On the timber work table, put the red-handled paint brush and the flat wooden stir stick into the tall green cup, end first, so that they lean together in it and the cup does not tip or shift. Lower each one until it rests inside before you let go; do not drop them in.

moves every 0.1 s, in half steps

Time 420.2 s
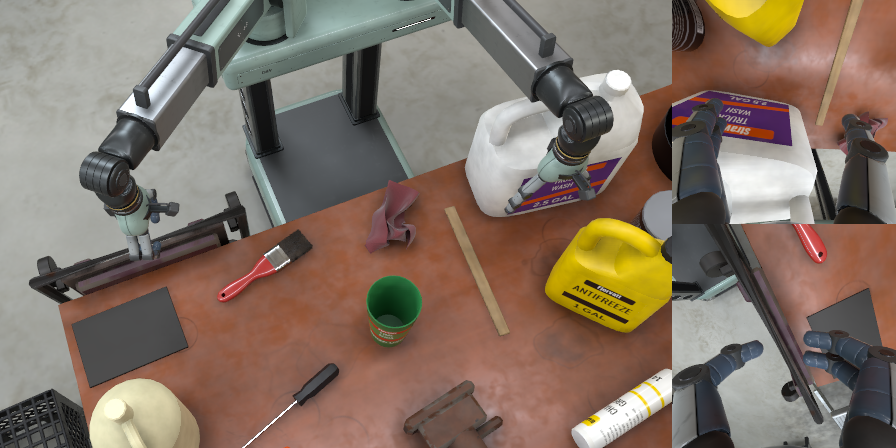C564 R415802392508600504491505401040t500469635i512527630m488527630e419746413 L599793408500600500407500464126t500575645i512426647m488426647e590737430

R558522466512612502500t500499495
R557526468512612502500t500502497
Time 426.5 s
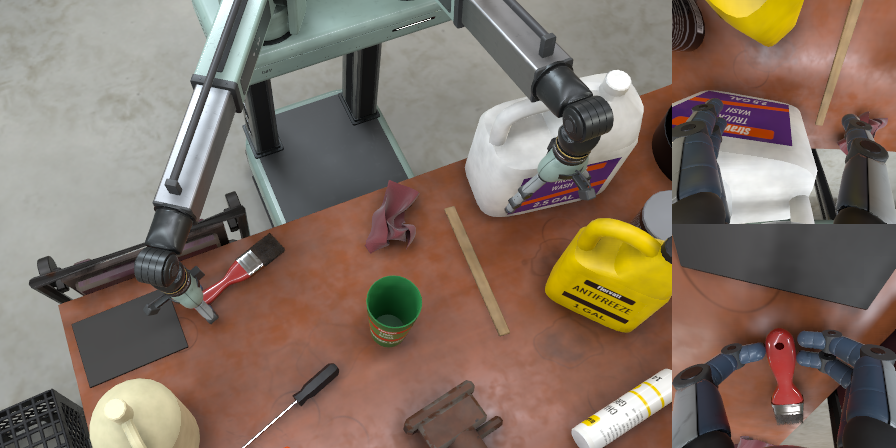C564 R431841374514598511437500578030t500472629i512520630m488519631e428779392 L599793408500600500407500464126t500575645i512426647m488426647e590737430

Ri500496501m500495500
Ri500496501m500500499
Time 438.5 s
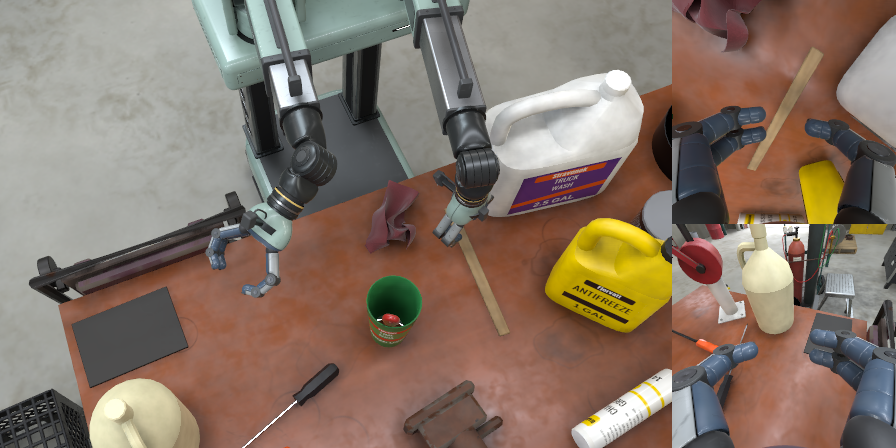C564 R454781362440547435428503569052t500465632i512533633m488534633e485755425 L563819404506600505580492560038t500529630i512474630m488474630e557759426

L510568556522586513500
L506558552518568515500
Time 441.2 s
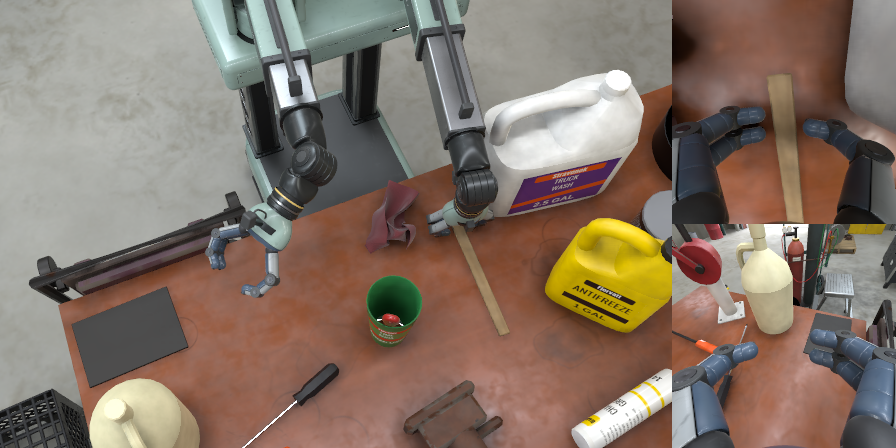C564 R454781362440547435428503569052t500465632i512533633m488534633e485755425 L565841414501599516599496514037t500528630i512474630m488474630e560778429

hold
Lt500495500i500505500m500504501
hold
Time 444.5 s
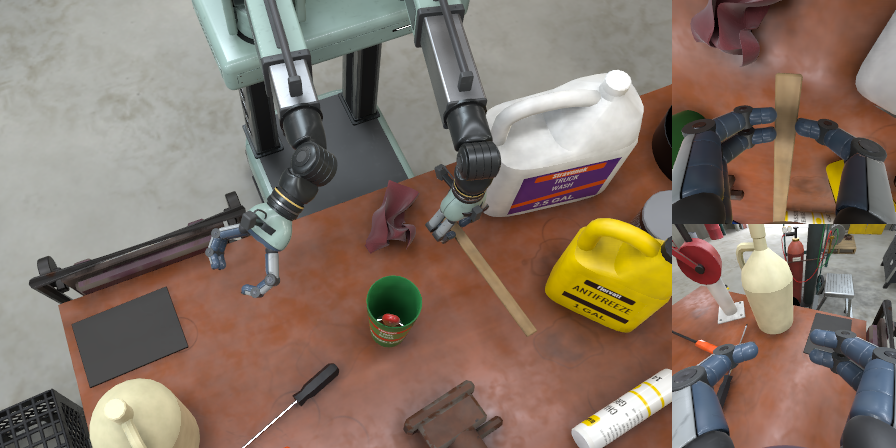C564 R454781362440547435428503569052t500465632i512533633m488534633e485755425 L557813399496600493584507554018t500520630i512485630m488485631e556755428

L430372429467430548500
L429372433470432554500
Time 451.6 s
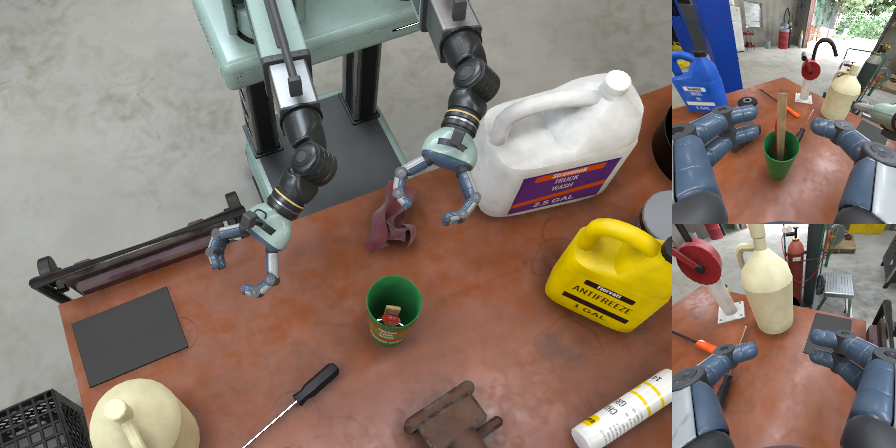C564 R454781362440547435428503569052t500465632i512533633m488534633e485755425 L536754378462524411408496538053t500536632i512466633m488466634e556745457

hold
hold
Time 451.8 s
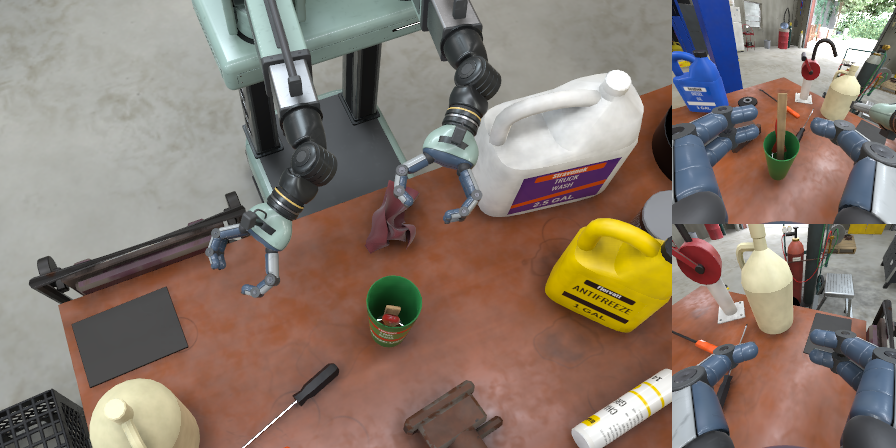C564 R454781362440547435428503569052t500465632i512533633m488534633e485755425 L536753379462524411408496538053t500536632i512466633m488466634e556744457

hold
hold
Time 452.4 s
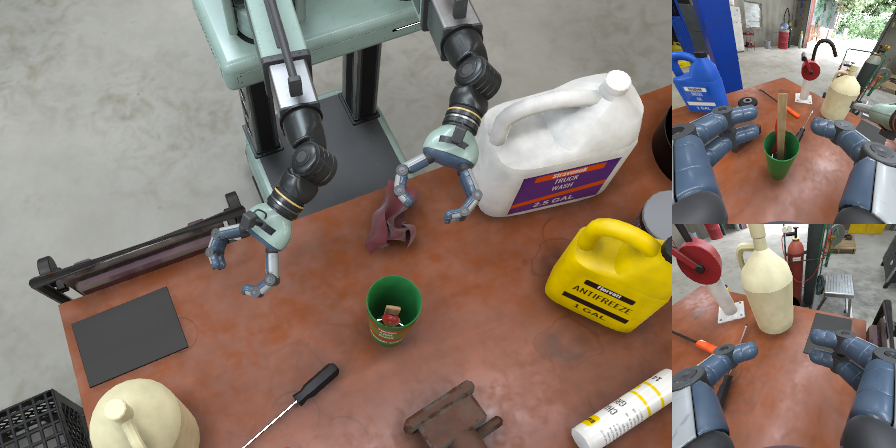C564 R454781362440547435428503569052t500465632i512533633m488534633e485755425 L536753379462524411408496538053t500536632i512466633m488466634e556744457

done
